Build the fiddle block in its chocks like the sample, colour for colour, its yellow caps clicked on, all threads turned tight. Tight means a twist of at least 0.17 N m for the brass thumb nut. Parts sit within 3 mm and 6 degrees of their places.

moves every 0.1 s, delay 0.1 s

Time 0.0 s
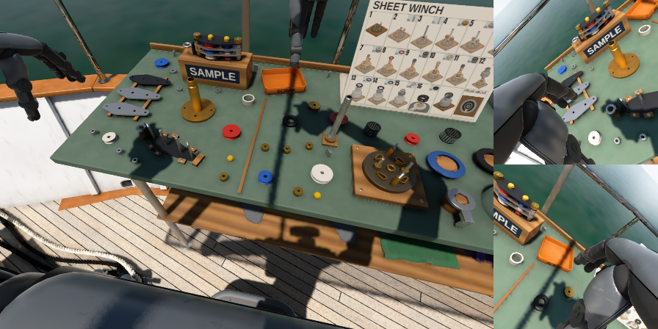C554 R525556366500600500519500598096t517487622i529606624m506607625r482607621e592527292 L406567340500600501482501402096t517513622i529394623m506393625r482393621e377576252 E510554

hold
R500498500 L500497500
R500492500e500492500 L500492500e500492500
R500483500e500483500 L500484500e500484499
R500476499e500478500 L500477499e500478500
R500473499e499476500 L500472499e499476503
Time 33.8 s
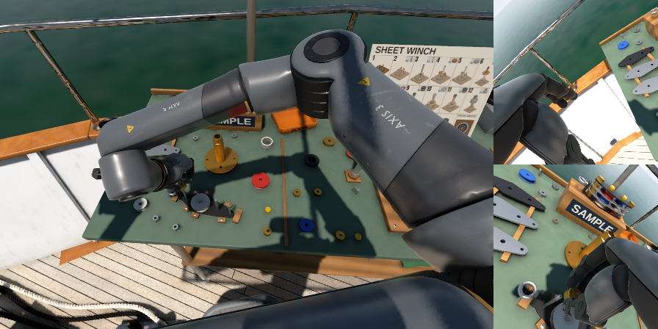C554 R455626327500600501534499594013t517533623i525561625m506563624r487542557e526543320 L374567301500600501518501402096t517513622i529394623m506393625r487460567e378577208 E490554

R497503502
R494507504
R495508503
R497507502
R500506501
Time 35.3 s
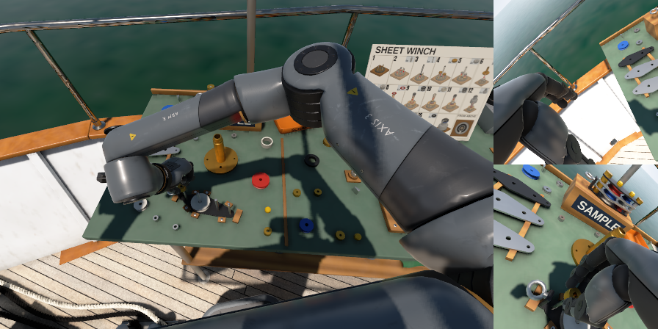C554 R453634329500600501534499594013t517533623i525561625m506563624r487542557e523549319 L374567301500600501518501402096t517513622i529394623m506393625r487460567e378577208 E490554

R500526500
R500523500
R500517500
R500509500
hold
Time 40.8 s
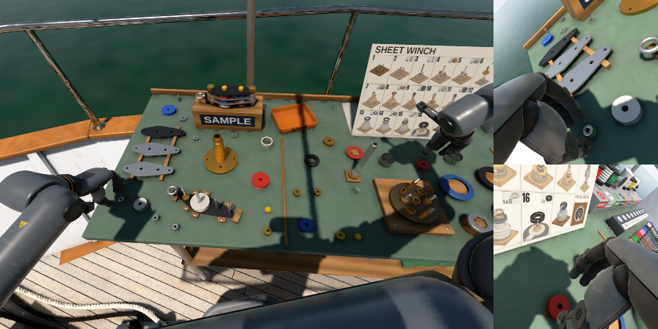C554 R646636360500600500593500536047t517515623i526578625m506578624r487540567e616535280 L405640326500600500484500401025t517474623i525433624m506433624r487460567e387595214 E490554

hold
hold
hold
hold
hold
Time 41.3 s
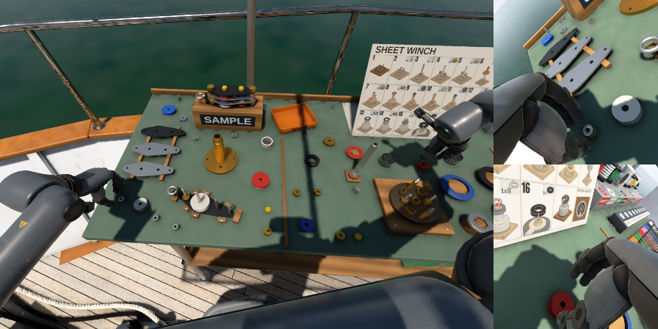C554 R647639360500600500593500536047t517515623i526578625m506578624r487540567e616536281 L405640326500600500484500401025t517474623i525433624m506433624r487460567e387595214 E490554

L501501501
L502503501500501500500
L503504501
L503504501
L502504501
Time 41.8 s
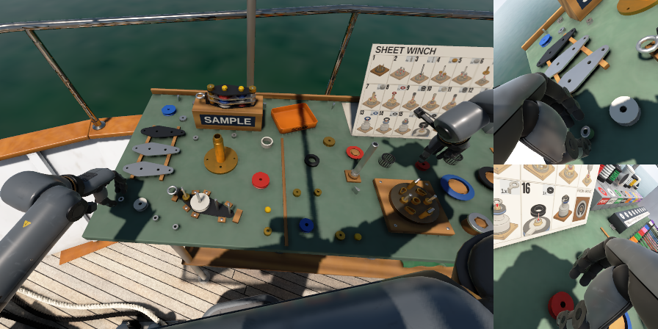C554 R646639360500600500593500536047t517515623i526578625m506578624r487540567e616536281 L406642326500600500483500401025t517474623i525433624m506433624r487460567e387595214 E490554

L501505501
L501505500
L501505500
L500505500
L500505500
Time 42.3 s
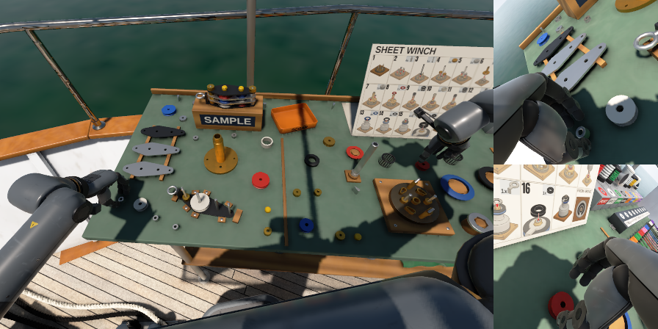C554 R646639360500600500593500536047t517515623i526578625m506578624r487540567e616536281 L407644327500600500483500401025t517474623i525433624m506433624r487460567e388596215 E490554

L500505499
L500505499
L499505500
L500505500
L500506499
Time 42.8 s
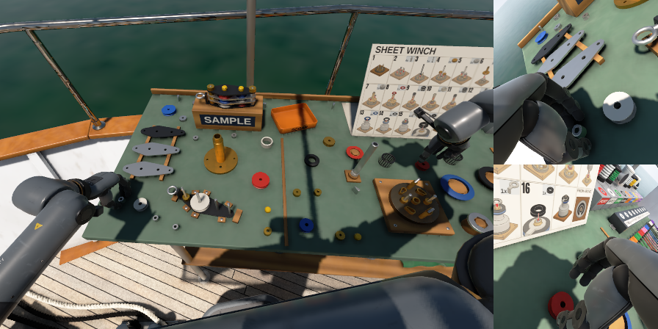C554 R646639360500600500593500536047t517515623i526578625m506578624r487540567e616536281 L406646327500600500483500401024t517474623i525433624m506433624r487460567e389597215 E490554

L500500499
Li500498501
hold
hold
hold
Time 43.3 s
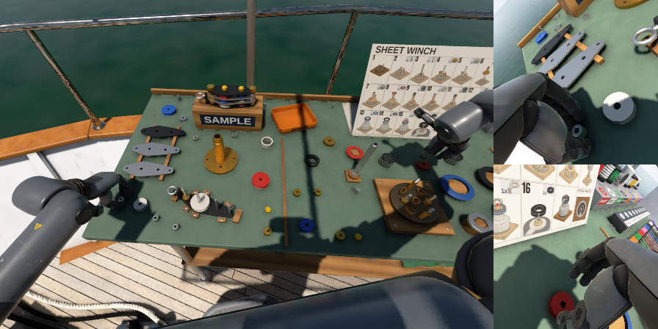C554 R646639360500600500593500536047t517515623i526578625m506578624r487540567e616536281 L407646327500600500483500401025t517474623i525433625m506433624r487460567e389597215 E490554

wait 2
L500500500t500497500i500503500m500502500
Lt500495500i500505500m500504500
Li499506500m500505500
Lt500496500i499506500m500505500
Lt500496500i499506500m500505500
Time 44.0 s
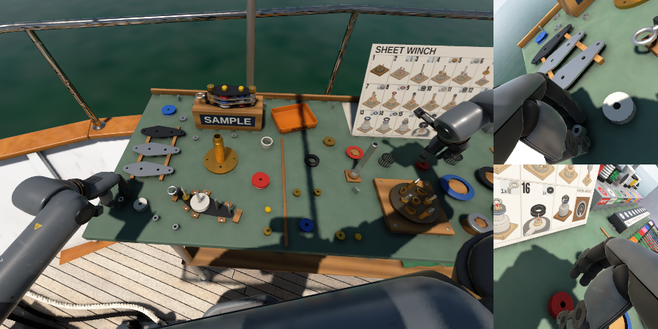C554 R646639360500600500593500536047t517515623i526578625m506578624r487540567e616536281 L407646326500600500483500401016t517470623i525438625m506437624r487460567e389597215 E490554

Lt500496500i499506499m500505500
Lt500496500i499507499m500505500
Lt500501500i500501500m500502500
Lt501493498i500503499m500502499r500500499
Lt501485495i500506497m500504497r500500497
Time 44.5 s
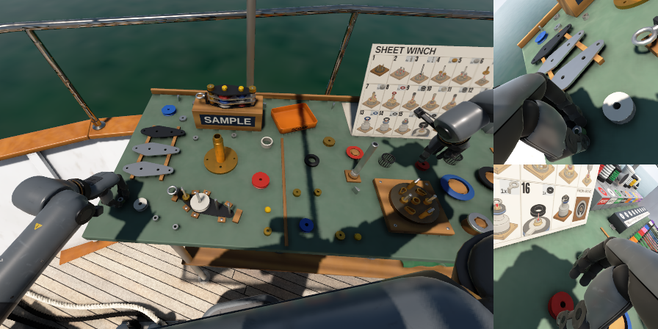C554 R646639360500600500593500536047t517515623i526578625m506578624r487540567e616536281 L407646326500600500483500401010t517469624i524443625m506442625r487460567e389597215 E490554

L499499500t502480493i499509496m500507496
L500492500t502482494r500500497
L501483501i499509497m500508496r500500497
L509473502r500500497
L519467504500501500500t501489497i499506498m500506498r500500497
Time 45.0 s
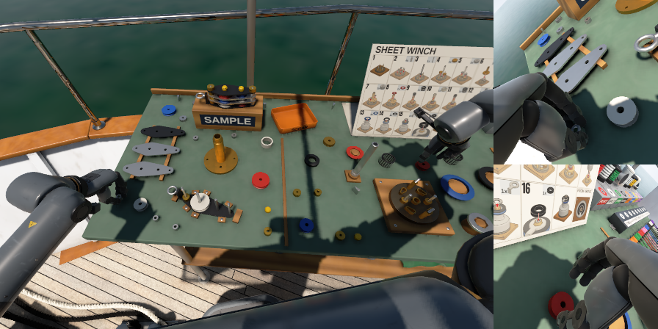C554 R646639360500600500593500536047t517515623i526578625m506578624r487540567e616536281 L407641327500600500483500401006t517465623i524443624m506442624r487460562e388596215 E490554

L533473507500502500500r500500497
L545482510500503500500
L551485509500503500500t502488496r500499498
L552484507500503500500t502486496i499507498m500507497r500499498
L551482504500503500500t502485495i499508497
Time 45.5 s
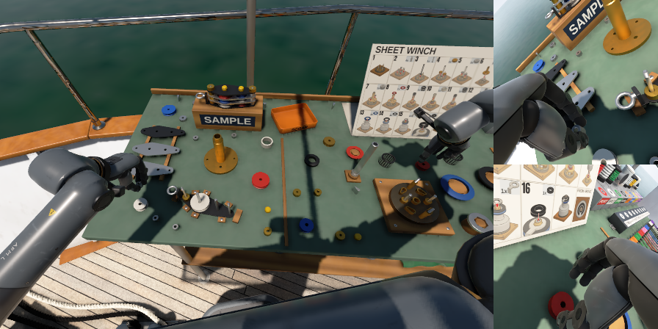C554 R646639360500600500593500536047t517515623i526578625m506578624r487540567e616536281 L428629330500600500479500402007t517466623i524443625m506442625r487459558e389598224 E490554

L550482502500503500500t502483494i499509497m500508496r500499499
L551487497500504500500
L552493492500504500500r500499499
L552496487500504500500
L551498484500503499500
